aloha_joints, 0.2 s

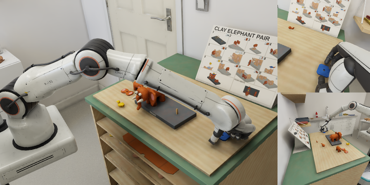R joints 45 59 61 29 69 -89, 679 -372 16, -4 34 -94, 99 11 0, 30, tips 23 31 156, 23 102 157, 9 62 106, -14 57 94, -31 55 84. Torso joints 486. Base. Camera 64 -934 730, 38 76 -52, 86 -50 -11
[0.782, 1.032, 1.057, 0.513, 1.208, -1.559, 0.22, 0.023, 0.031, 0.156, 0.023, 0.102, 0.157, 0.009, 0.062, 0.106, -0.014, 0.057, 0.094, -0.031, 0.055, 0.084, 0.486, 0.000, 0.000, 0.000]

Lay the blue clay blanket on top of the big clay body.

[0.781, 1.037, 1.056, 0.515, 1.205, -1.561, 0.17, 0.024, 0.036, 0.155, 0.024, 0.097, 0.156, 0.009, 0.062, 0.106, -0.014, 0.057, 0.095, -0.030, 0.055, 0.084, 0.486, 0.000, 0.000, 0.000]
